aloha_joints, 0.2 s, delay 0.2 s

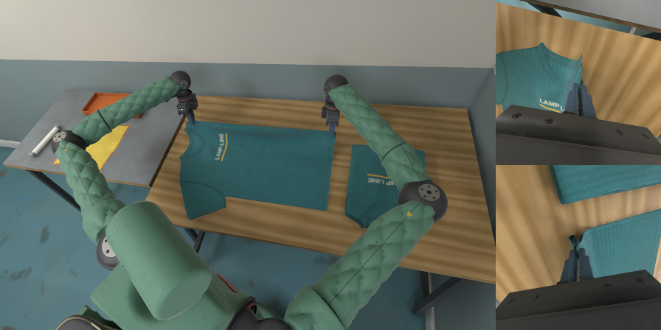R joints 90 21 -87 75 95 -101 -54, 884 -27 110, -17 -5 -98, -93 -32 18, 6. L joints 96 76 -95 101 98 -98 -46, 683 572 109, -17 -6 -98, 93 32 -18, 4. Torso joints 549. Base. Camera 71 -327 1078, 43 43 -80, 54 -83 -16
[1.682, 1.319, -1.660, 1.757, 1.719, -1.707, -0.797, 0.04, 1.567, 0.369, -1.517, 1.317, 1.656, -1.756, -0.937, 0.05, 0.549, 0.000, 0.000, 0.000]

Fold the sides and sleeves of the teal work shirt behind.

[1.686, 1.246, -1.737, 1.626, 1.772, -1.712, -0.859, 0.00, 1.543, 0.277, -1.539, 1.129, 1.675, -1.808, -1.028, 0.05, 0.548, 0.000, 0.000, 0.000]
